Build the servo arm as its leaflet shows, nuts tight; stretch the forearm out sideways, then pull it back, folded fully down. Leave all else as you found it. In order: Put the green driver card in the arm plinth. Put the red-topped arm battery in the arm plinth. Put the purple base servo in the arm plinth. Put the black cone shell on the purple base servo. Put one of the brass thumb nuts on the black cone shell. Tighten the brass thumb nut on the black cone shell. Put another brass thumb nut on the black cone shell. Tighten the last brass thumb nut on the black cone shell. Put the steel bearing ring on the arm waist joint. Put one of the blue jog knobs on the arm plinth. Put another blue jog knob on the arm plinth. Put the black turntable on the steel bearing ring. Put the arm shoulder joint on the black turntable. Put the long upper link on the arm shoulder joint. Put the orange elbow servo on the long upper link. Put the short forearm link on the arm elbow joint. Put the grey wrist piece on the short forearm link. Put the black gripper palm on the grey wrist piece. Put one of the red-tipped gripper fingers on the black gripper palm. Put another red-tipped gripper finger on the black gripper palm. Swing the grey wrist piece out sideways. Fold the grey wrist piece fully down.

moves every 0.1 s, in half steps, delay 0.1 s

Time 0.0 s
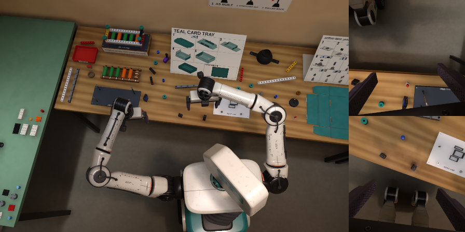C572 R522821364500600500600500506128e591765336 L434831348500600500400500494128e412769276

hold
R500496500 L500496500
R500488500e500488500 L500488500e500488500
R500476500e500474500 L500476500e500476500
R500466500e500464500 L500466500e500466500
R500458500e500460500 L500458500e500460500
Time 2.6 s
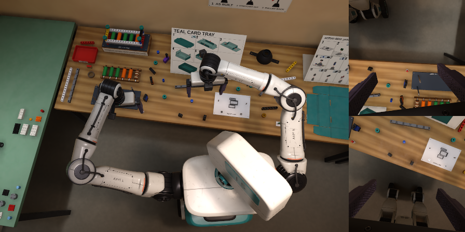C572 R523776364500600500600500506128e591720336 L434786347500600500400500494128e412723276

hold
hold
R500498500
B499500504
B496500515
B492500530
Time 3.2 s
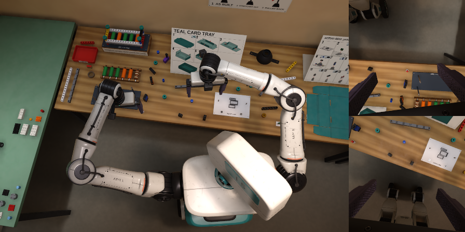C572 R522776364500600500600500506128e591720336 L434786347500600500400500494128e412723275

R497498498 L498498496 B489500544
B486499555
R497500498 L497500498 B483499563
L500500497 B482499568
B482499569
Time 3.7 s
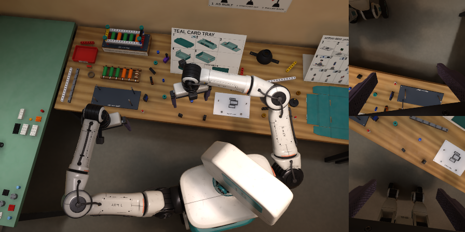C572 R504776353500600500597500524128e576720337 L420786320500600500403500476128e411724245

B483499565
B485499557
B488499547
B492499534
R502500504 L500500503 B496500519
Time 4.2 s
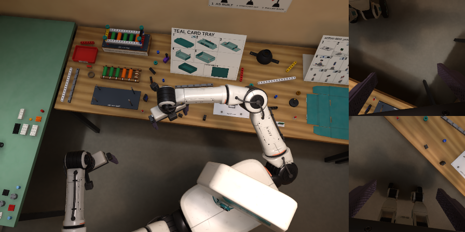C572 R483776333500600500589500546128e558720335 L409786281500600500411500454128e418724207

L501500506
hold
R502500501
hold
hold
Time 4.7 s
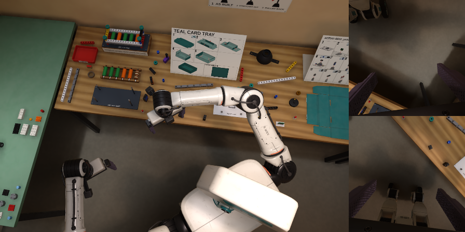C572 R481776330500600500587500549128e555720335 L409786277500600500413500451128e420724203

hold
hold
R516510502500506500460
R535522506500514500460
R564538514500526500460
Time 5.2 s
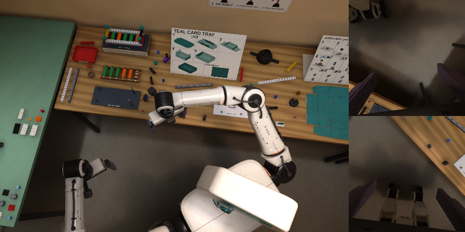C572 R484777330500600500589500546128e557720336 L408786277500600500413500451128e420723203

R586552518500534500500
R600560518498538499460e599506537
R605564519498542499460e602508529
R606564517498542499460e601514524
R606564517498542499466e600520518
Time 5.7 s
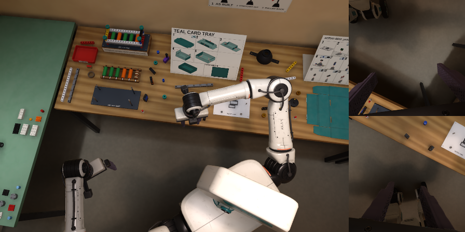C572 R509793335499600500599501512044e581722345 L409786277500600500413500451128e420724202

R606564520498542499500e601526511
R606566520500542497500e601530504
R606564517500542497500e598534497
R605564519501542498500e600540491
R606564520501542498500e603548483
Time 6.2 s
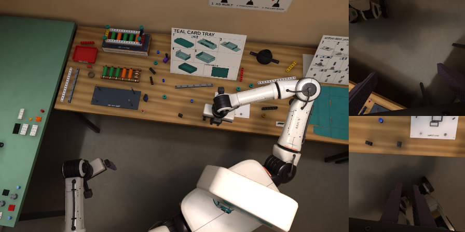C572 R542813340499600500595501467020e616732346 L409786277500600500413500451128e420724202

R606564520498542499500e603558473
R605564519498542499500e605576465
R605566519501542498500e606596453
R608566518501542498500e594594437
R608564518500542497500e589582424
